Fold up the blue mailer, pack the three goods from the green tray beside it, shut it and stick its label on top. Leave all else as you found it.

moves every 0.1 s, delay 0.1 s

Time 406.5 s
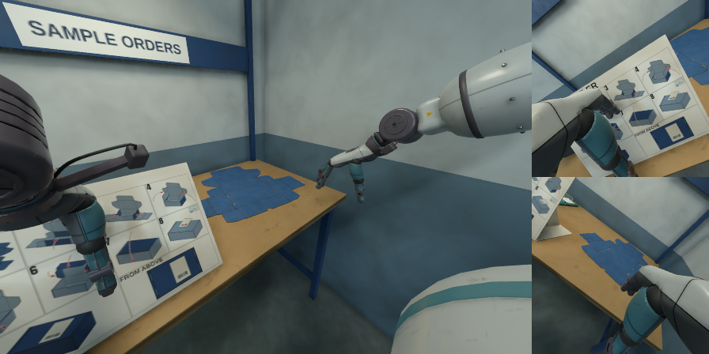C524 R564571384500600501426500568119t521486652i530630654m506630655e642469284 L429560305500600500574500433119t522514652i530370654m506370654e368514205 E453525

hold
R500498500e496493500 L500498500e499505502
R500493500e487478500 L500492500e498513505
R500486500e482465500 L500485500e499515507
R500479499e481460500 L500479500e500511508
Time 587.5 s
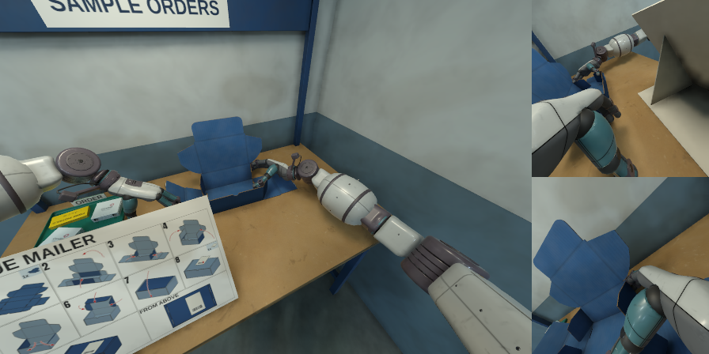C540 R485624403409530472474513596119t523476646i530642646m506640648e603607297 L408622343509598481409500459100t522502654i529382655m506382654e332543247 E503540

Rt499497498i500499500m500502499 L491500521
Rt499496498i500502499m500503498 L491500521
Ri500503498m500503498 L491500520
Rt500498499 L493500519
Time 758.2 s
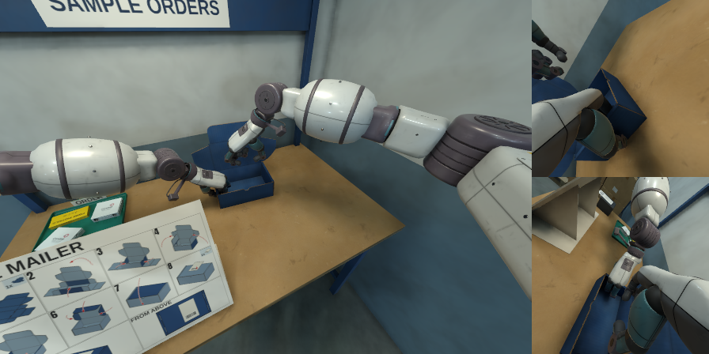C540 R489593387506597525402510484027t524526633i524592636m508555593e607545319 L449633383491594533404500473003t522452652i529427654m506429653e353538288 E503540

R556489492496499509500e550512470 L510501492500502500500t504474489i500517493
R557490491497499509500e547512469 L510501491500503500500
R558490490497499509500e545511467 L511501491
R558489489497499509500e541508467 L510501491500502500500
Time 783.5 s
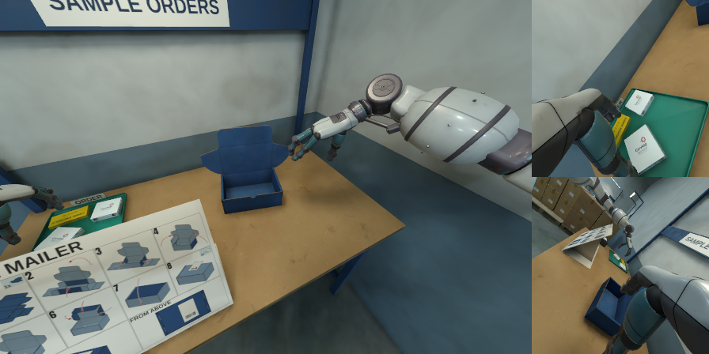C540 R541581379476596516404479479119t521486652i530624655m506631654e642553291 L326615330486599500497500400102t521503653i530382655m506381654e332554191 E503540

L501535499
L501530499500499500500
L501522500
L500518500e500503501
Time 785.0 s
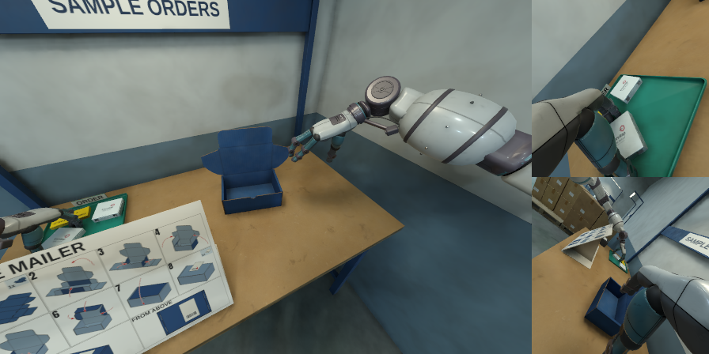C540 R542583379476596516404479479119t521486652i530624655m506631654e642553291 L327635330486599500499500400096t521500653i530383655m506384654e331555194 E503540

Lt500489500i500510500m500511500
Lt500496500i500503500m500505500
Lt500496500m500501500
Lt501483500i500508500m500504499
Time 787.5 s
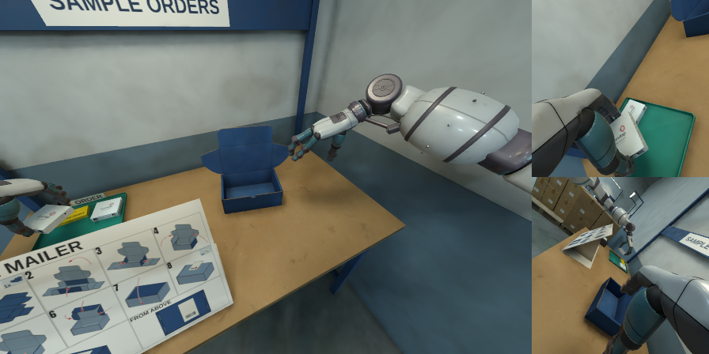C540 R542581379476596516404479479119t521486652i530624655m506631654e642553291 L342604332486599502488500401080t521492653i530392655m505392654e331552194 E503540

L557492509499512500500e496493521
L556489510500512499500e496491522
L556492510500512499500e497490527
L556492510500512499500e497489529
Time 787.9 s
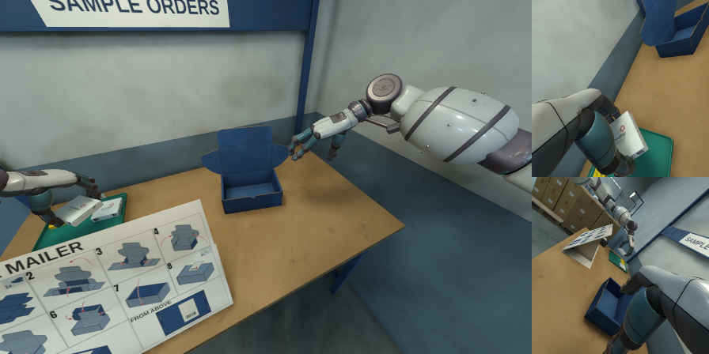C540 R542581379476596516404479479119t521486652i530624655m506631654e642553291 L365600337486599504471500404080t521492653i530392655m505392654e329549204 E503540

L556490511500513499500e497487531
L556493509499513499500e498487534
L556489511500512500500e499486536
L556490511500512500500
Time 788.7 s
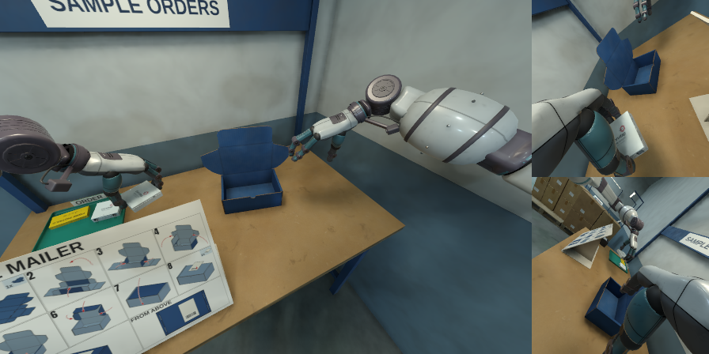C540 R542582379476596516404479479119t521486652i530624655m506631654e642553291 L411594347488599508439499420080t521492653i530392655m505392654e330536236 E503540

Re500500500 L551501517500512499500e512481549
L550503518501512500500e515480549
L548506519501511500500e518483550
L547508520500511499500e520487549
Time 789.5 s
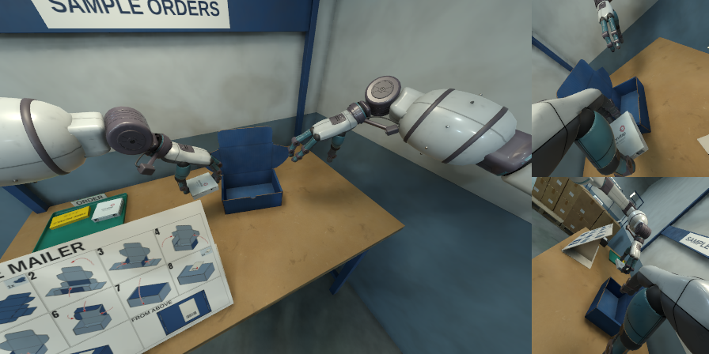C540 R542582379476596516404479479119t521486652i530624655m506631654e642553291 L451599363492599511417499444080t521492653i530392655m505392654e346525278 E503540

L545511522501511499500e531496543
L545512522501511499500e532500542
L544510523501511499500e534502540
L545510523500511500500e536502539
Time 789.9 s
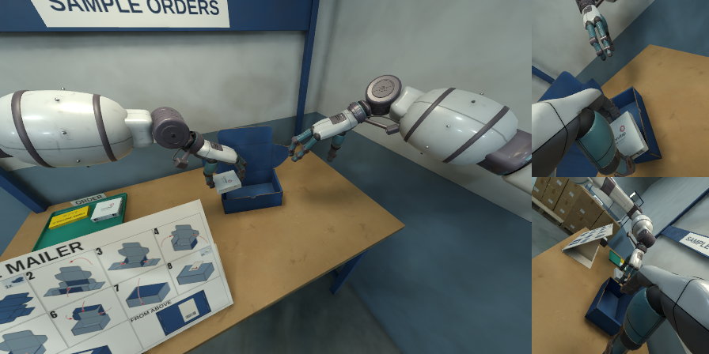C540 R542582379476596516404479479119t521486652i530624655m506631654e642553291 L469603373494599512409500458080t521492653i530392655m505392654e360524295 E503540

L544512522500511500500e537506537
L543510522501510499500e537509534
L529507514501507499500
L512503505
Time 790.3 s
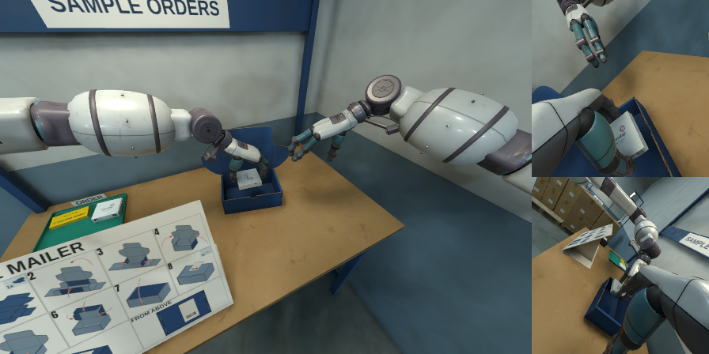C540 R541582379476596516404479479119t521486652i530624655m506631654e642553291 L487608382496599513404500472080t521492653i530392655m505392654e374527309 E503540

hold
hold
hold
hold
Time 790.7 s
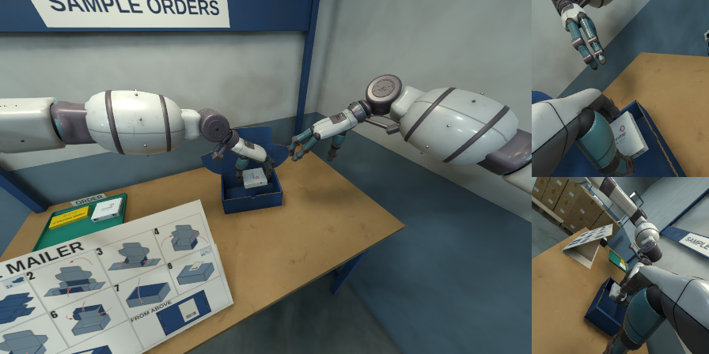C539 R542582379476596516404479479119t521486652i530624655m506631654e642553291 L489608383496599513404500473080t521492653i530392655m505392654e374527309 E503540

hold
hold
hold
hold
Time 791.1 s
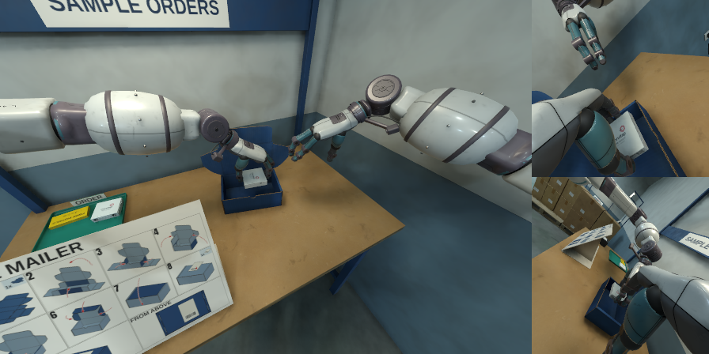C540 R542582379476596516404479479119t521486652i530624655m506631654e642553291 L488608382496599513404500473080t521492653i530392655m505392654e374527309 E503540

hold
hold
Lt501465496i499522499m501513499
hold
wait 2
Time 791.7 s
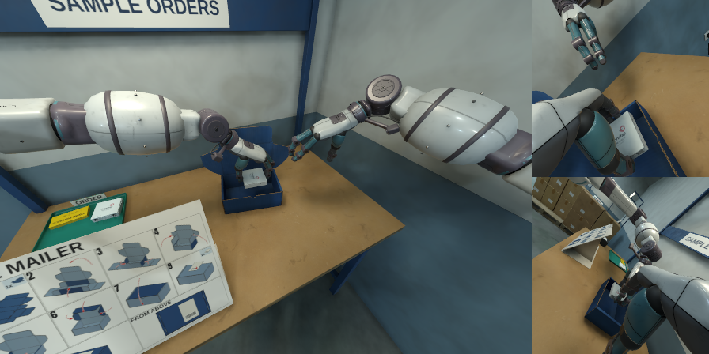C540 R542582379476596516404479479119t521486652i530624655m506631654e642553291 L488608382496599513404500473080t521492653i530392655m506392654e374527309 E503540

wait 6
L500502500
L499514501
L498527501
L498535501e502514503
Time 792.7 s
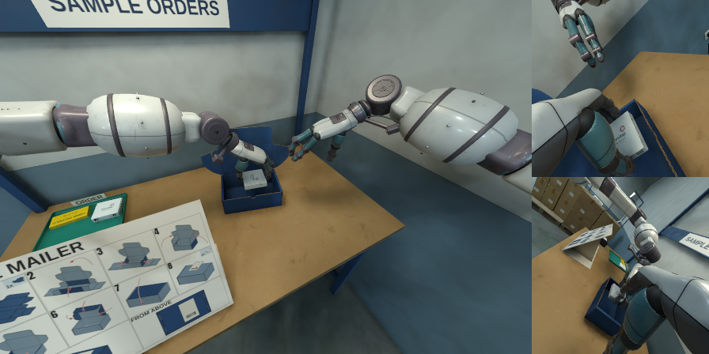C539 R542582379476596516404479479119t521486652i530624655m506631654e642553291 L488613383496599513404500473080t521492653i530392655m506392654e374530310 E503540

L499534501e504512504
L500532500
L500531499
L500526499
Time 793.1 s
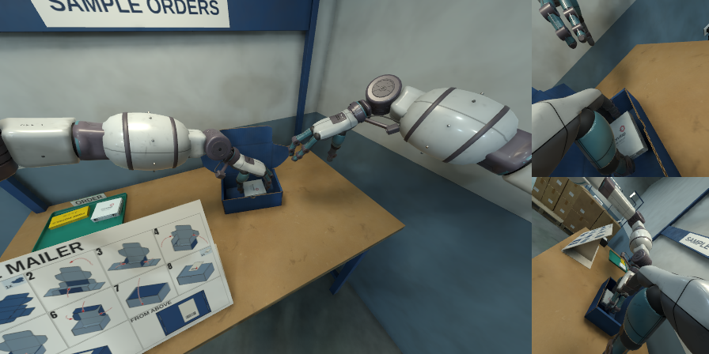C540 R542582379476596516404479479119t521486652i530624655m506631654e642553291 L488627383496599513404500473080t521492653i530392655m506392654e376536311 E503540

L500521500
L500516501e504505503
L500512500
L501506500
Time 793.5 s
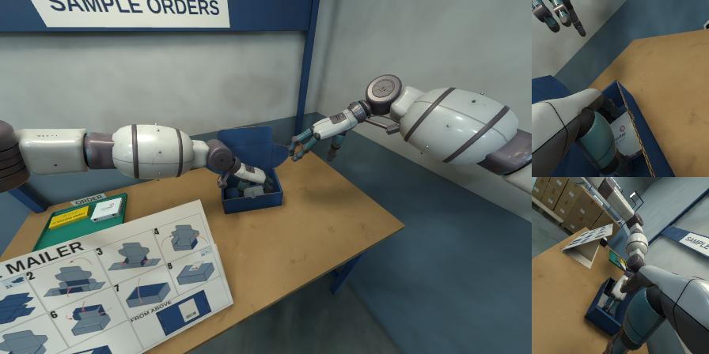C540 R542582379476596516404479479119t521486652i530624655m506631654e642553291 L488634383496599513404500473080t521492653i530392655m506392654e377539312 E503540

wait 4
Lt503467496i499521498
Lt501484500i500510500m500506500
Lt499500500i500500501m500500501
Lt500501500i500499500m500499500
hold
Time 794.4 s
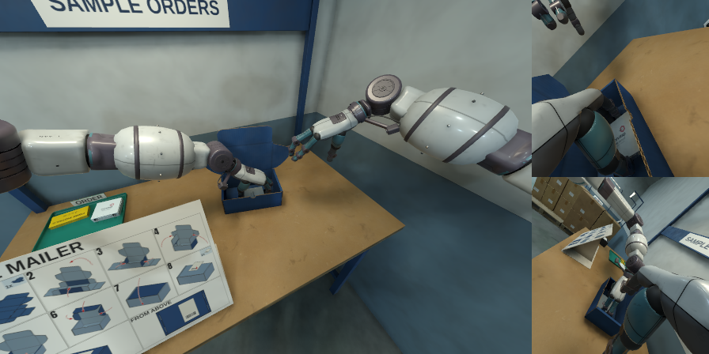C540 R542582379476596516404479479119t521486652i530624655m506631654e642553291 L488635383496599514404500473084t520495653i530391655m506390655e377539312 E503540

Lt501500500i500499500m500499500
Lt500501500i500499500m500499500
Lt500505500i500495500m500495500
Lt500509500i500492500m500492500
Lt501507500
Lt501503500i500497500m500497500
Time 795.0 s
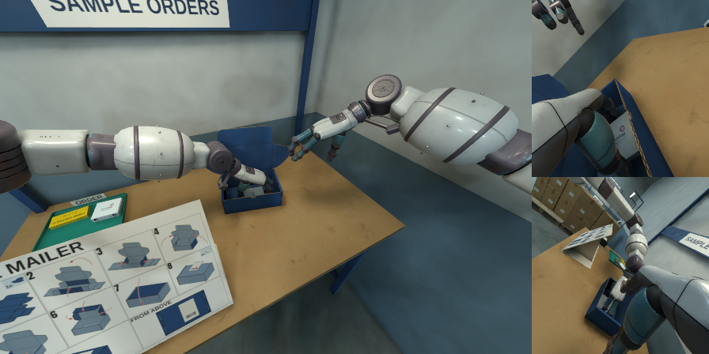C540 R542582379476596516404479479119t521486652i530624655m506631654e642553291 L488635383496599513404500473100t521503653i530383655m506383655e377539312 E503540

hold
Lt500499500
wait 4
L500494500
L500485500
L500477500
L500476500
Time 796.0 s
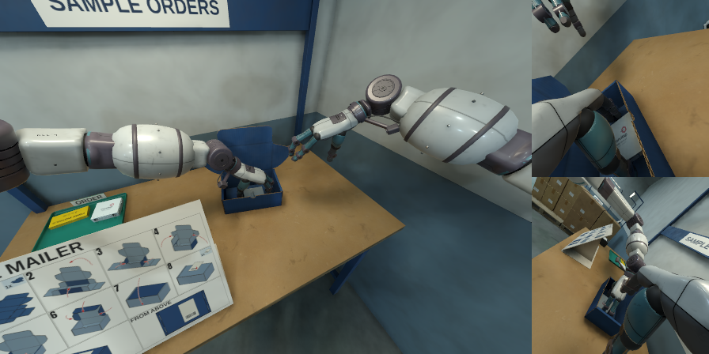C540 R542582379476596516404479479119t521486652i530624655m506631654e642553291 L488631383496599514404500473100t521502653i530383655m506382655e376537311 E503540

L500482500
L500491500
hold
hold
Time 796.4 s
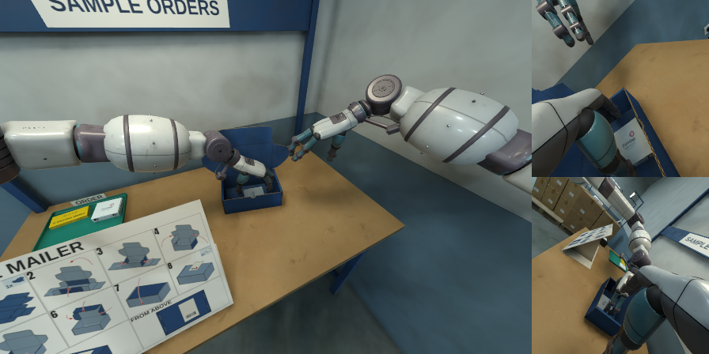C540 R542582379476596516404479479119t521486652i530624655m506631654e642553291 L488625383496599514404500473100t521502653i530383655m506382655e375535311 E503540

hold
hold
L500497500t500501500i500499500m500499500e502494501
L500483500
L500466500
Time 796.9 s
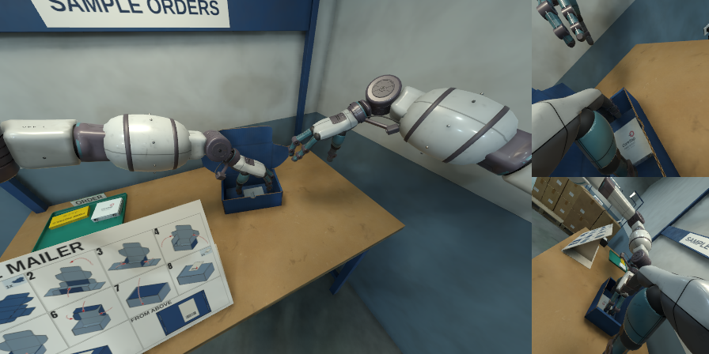C540 R542582379476596516404479479119t521486652i530624655m506631654e642553291 L488623383496599514404500473101t521503653i530382655m506382655e375533311 E503540

L500457499
L496457498500498500500e494478493
L480469490500493500500
L463481481499487500500
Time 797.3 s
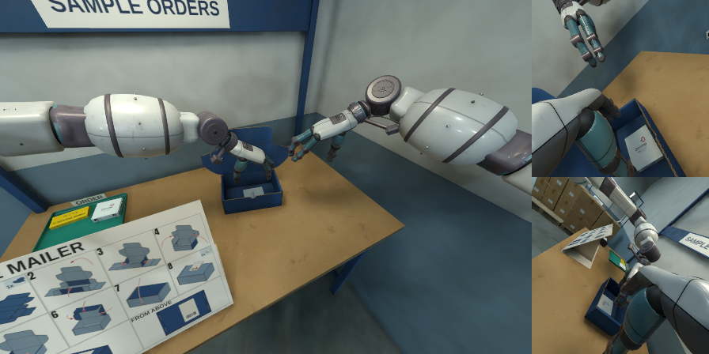C540 R541582379475596516404479479119t521486652i530624655m506631654e642553291 L485606381496599514405500469101t521503653i530381655m506381655e371526306 E503540

L451489475499483500500
Re500501500 L449488475500482500500e460491457
L450489475500482500500e462494455
L452489475499483500500e464500454
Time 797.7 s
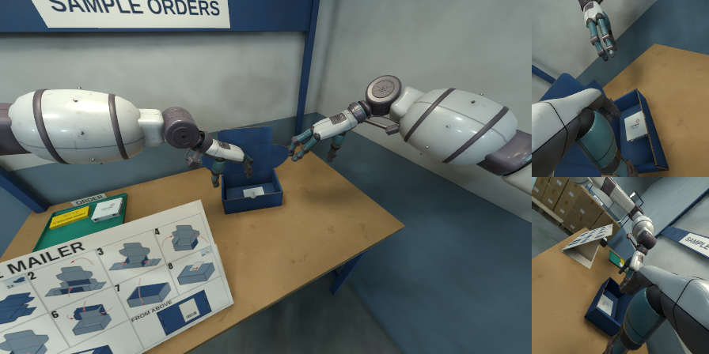C540 R542582379476596516404479479119t521486652i530624655m506631654e642553291 L465601371493599513415501447101t521503653i530382655m506381655e355522289 E503540

L452489475499483501500e466505453
L451489475499482501500e469505452
L450490475500482501500e472507451
L450490477500483501500
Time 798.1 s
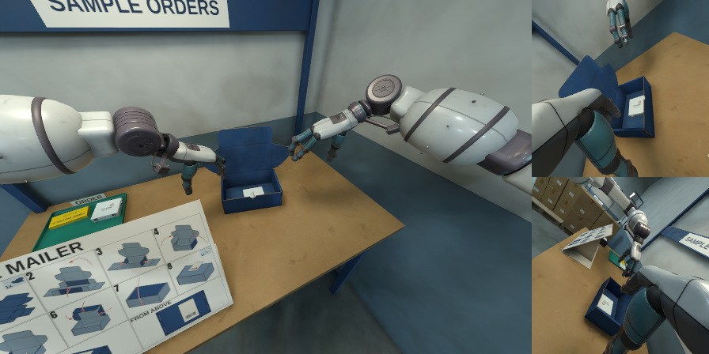C540 R542582379476596516404479479119t521486652i530624655m506631654e642553291 L445597360490599510431501427101t521503653i530382655m506381655e341525268 E503540

L449491480499483501500
L448494483499482500500
L448498488499482500500
L448501492499482501500
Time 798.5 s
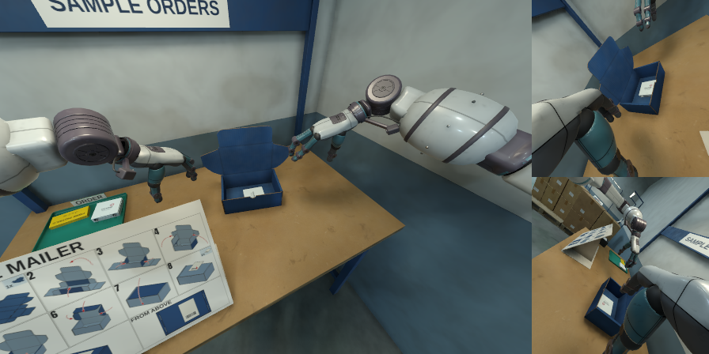C540 R542582379476596516404479479119t521486652i530624655m506631654e642553291 L424594353489599507452501412101t521503653i530382655m506381655e333532248 E503540

L448504498499483501500
L448506503500483501500
L449510507500483501500
L451510510500484501500
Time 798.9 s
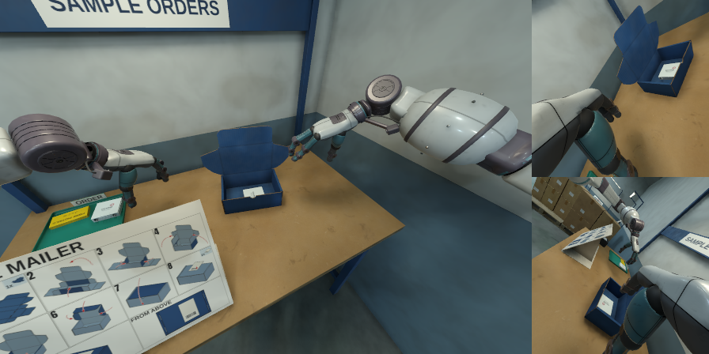C540 R542582379476596516404479479119t521486652i530624655m506631654e642553291 L402597352487599504475500403101t521503653i530382655m506381655e330537236 E503540

L451511511500484501500
L451512511500484501500
L452513511500484501500
L452512511500485501500
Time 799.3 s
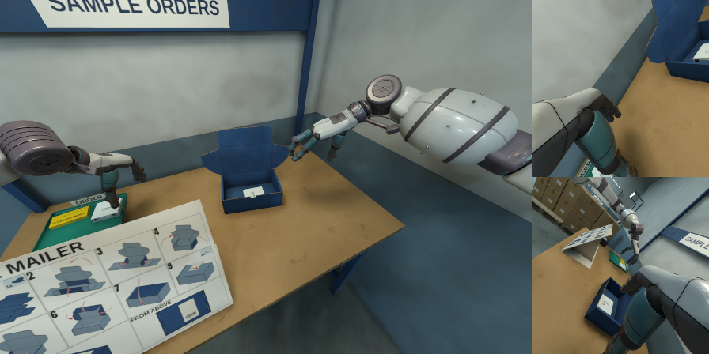C540 R542582379476596516404479479119t521486652i530624655m506631654e642553291 L382601356487599500497500400101t521503653i530382655m506381655e329539231 E503540

L451512512500485501500
L451512512500484501500
L452512512500484501500
L452512511500484501500
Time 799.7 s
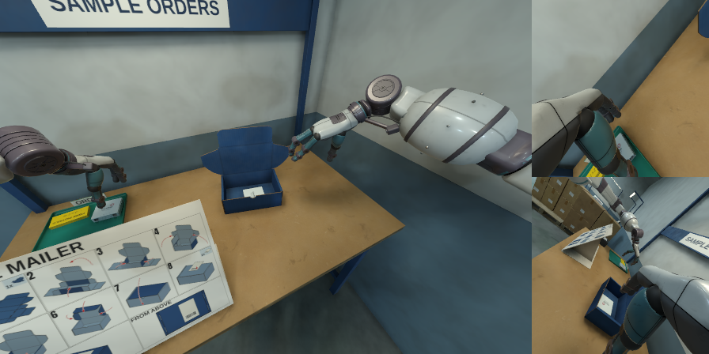C540 R542582379476596516404479479119t521486652i530624655m506631654e642553291 L362606360487599497520499402101t521503653i530382655m506381655e329540231 E503540

L452512511501484501500
L455511510501486501500
L471507507500491501500
hold
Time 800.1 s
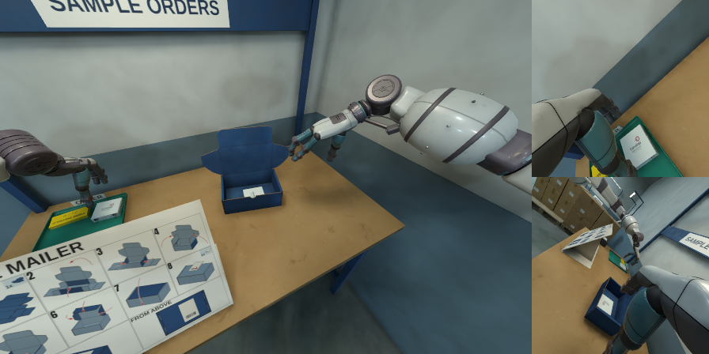C540 R542582379476596516404479479119t521486652i530624655m506631654e642553291 L345611364488599494538499407101t521503653i530382655m506381655e329540232 E503540

L500500501
hold
hold
L500500501
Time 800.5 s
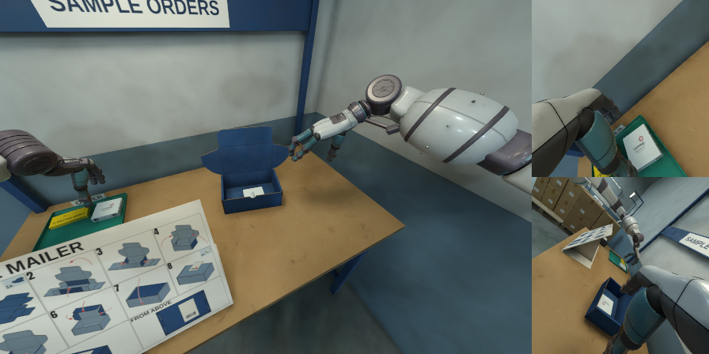C540 R542582379476596516404479479119t521486652i530624655m506631654e642553291 L345611364487599494538500408101t521503653i530382655m506381655e329540233 E503540

hold
hold
hold
hold
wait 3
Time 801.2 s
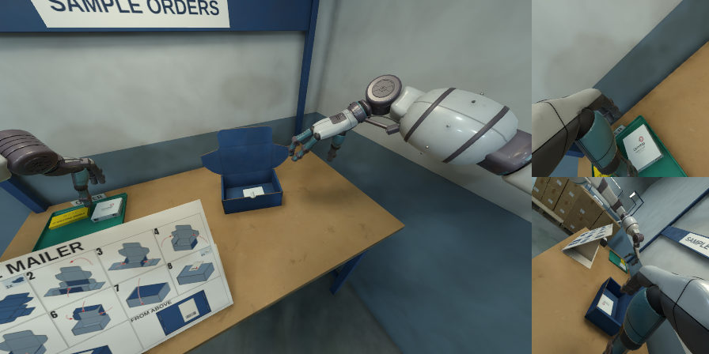C540 R542582379476596516404479479119t521486652i530624655m506631654e642553291 L345611364487599494538500408101t521503653i530382655m506381655e329540233 E503540

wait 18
L502518499500499500500
L504535499
L504543500500499500500
L502536501
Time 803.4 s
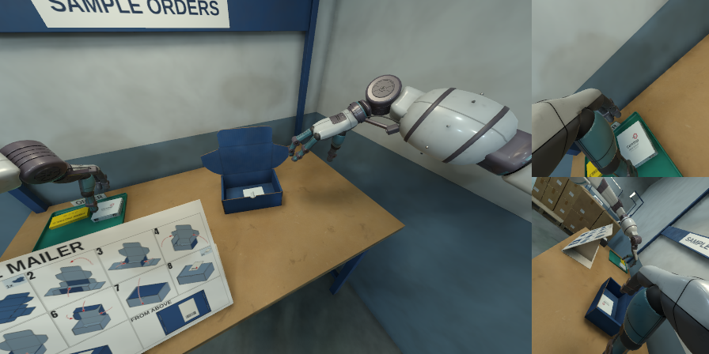C540 R542582379476596516404479479119t521486652i530624655m506631654e642553291 L346621364487599494539500408101t521503653i530382655m506381655e330540235 E503540

L501529500
L501523499
L501519499
L500516500
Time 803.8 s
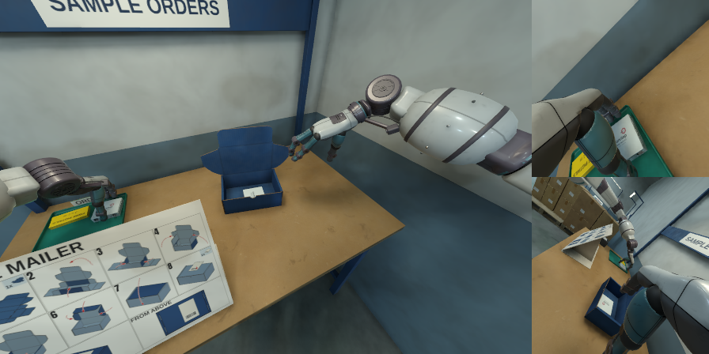C540 R542582379476596516404479479119t521486652i530624655m506631654e642553291 L346632364487599494539500408101t521503653i530382655m506381655e330542238 E503540

L500510500
hold
hold
hold
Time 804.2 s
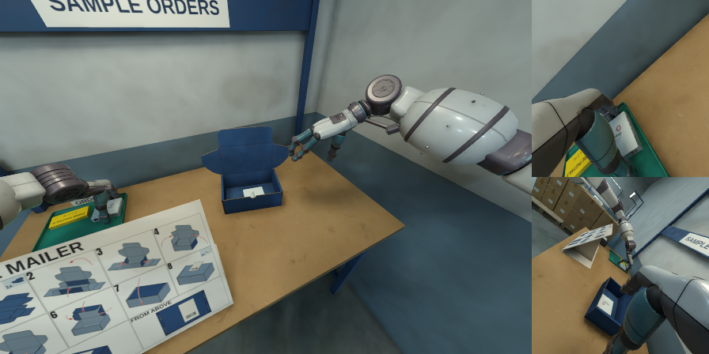C540 R542582379476596516404479479119t521486652i530624655m506631654e642553291 L346635364487599494540500408101t521503653i530382655m506381655e330542238 E503540

hold
hold
L500499500
hold
hold
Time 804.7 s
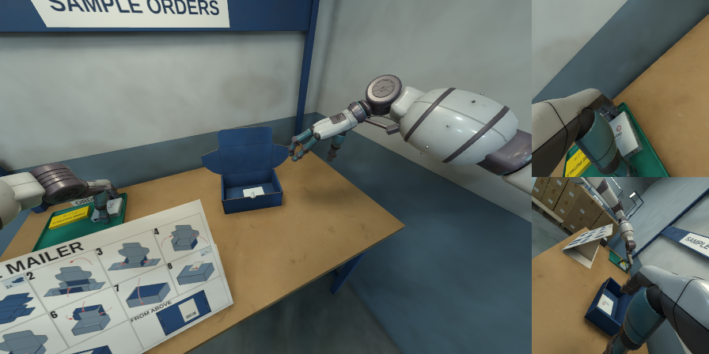C540 R542582379476596516404479479119t521486652i530624655m506631654e642553291 L346634364487599494540500408101t521503653i530382655m506381655e330542238 E503540

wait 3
L499500501t500498500m500501500
Lt500495500i500503500m500504500
L500500501t500492500i500506500m500508500
L500500501t500490500i500509500m500510500
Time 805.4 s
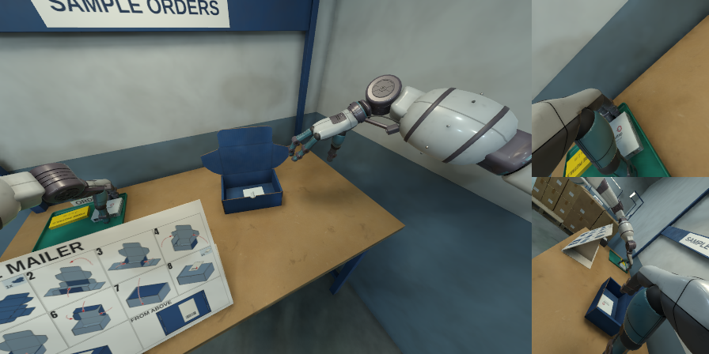C540 R542582379476596516404479479119t521486652i530624655m506631654e642553291 L346634364487599494540500408096t521500653i530383655m506384655e330542238 E503540

Lt500489500i500510500m500511500
L499500501t500496500i500509500m500505500
Lt500495500i500501500m500501499
L500500502t501481500i500507500m500504499
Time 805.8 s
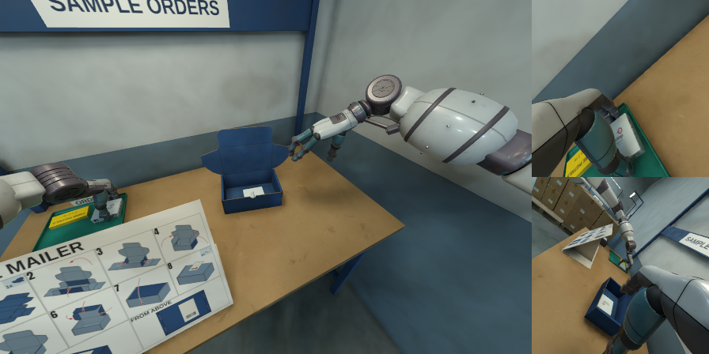C540 R542582379476596516404479479119t521486652i530624655m506631654e642553291 L346634364487599494540500408083t521495653i530392655m506392655e330542239 E503540

Lt501467498i500515500m500509499
L500498501t502466497i500519500m500511499
L500489500t502466496i500522499m500514498
L500478499
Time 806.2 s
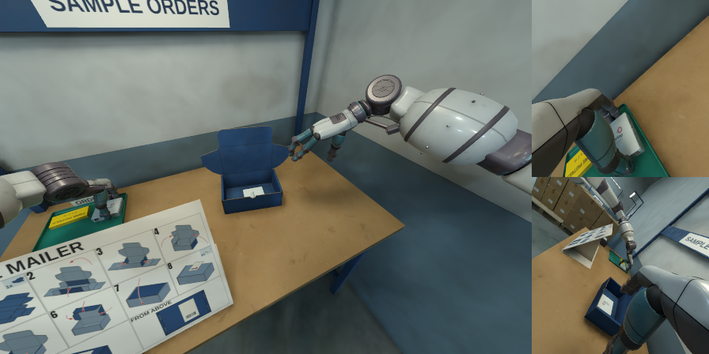C540 R542582379476596516404479479119t521486652i530624655m506631654e642553291 L346634365487599494540500408080t522491654i530391655m506390655e330542239 E503540

L500463499
L501453499
L509447498500503500500
L520450496500506500500
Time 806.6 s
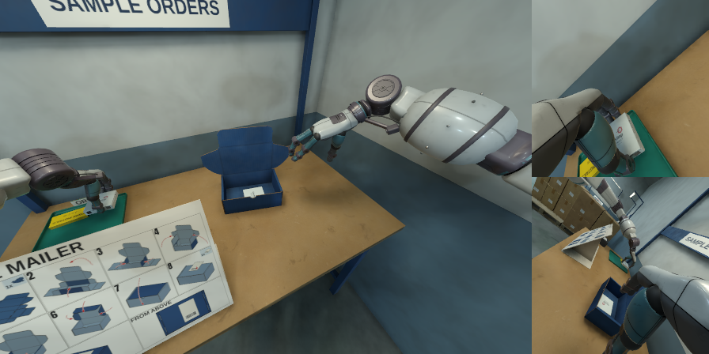C540 R542582379476596516404479479119t521486652i530624655m506631654e642553291 L346618365487599495539500408080t522491654i530391655m506391654e330540234 E503540

L535462492500511500500
L547474489499515500500
L554484487499518500500
L556488487499519500500
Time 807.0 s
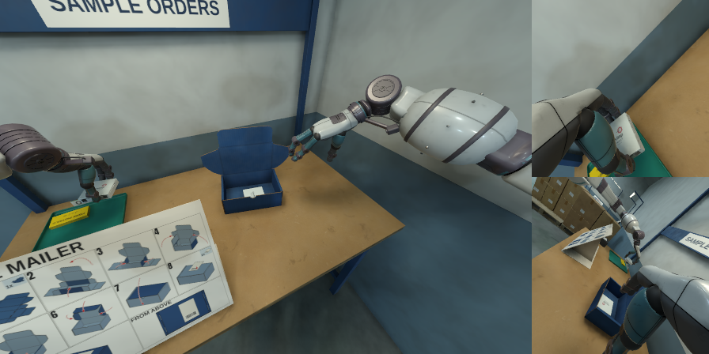C540 R542582379476596516404479479119t521486652i530624655m506631654e642553291 L361603361486599497523500403080t522491654i530391655m506391654e329539231 E503540

L557489487500519499500
L557489487500519499500
L557489486499519499500
L557490486499519500500
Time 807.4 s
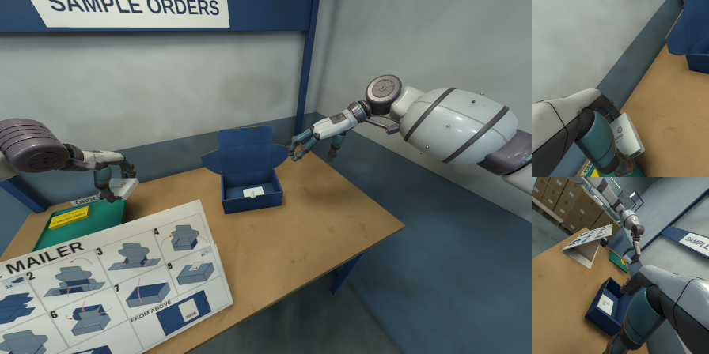C540 R542582379476596516404479479119t521486652i530624655m506631654e642553291 L385599356485599501496501400080t522491654i530391655m506391654e329539233 E503540

Re500501500 L558490488499518499500e503494516
L558492490499519499500e504493521
L560492493499520499500e504491526
L560496496499520499500e508491533
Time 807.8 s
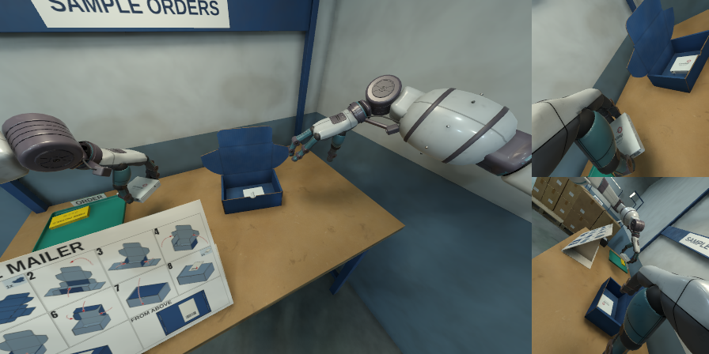C540 R542582379476596516404479479119t521486652i530624655m506631654e642554291 L408595352486599504470500405080t522491654i530391655m506391654e331537241 E503540

L555499503500519499500e510491536
L554503509500519499500
L552506514500518499500
L550508517500517500500
